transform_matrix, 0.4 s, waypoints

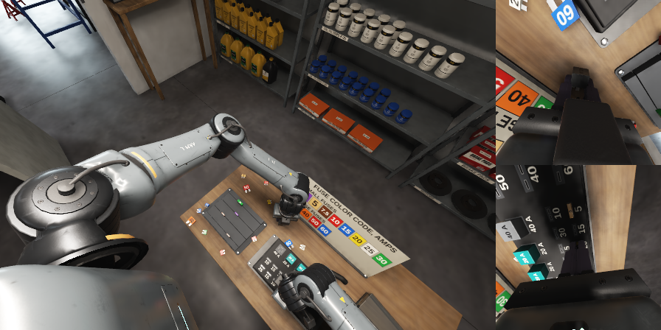R 279 -42 62, 0 -1 -100, -98 -19 0, 4. L 441 158 19, 0 0 -100, -74 67 0, 27. Base. Camera 196 55 893, 26 40 -88, 84 -55 0
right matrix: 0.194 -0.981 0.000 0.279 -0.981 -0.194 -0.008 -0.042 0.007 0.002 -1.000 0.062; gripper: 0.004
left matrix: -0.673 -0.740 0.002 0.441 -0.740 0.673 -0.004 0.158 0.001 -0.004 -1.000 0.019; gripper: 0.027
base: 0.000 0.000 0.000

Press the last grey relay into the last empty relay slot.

right matrix: 0.194 -0.981 0.000 0.279 -0.981 -0.194 -0.007 -0.042 0.007 0.002 -1.000 0.061; gripper: 0.014
left matrix: -0.669 -0.743 -0.001 0.439 -0.743 0.669 -0.007 0.157 0.006 -0.004 -1.000 0.039; gripper: 0.017
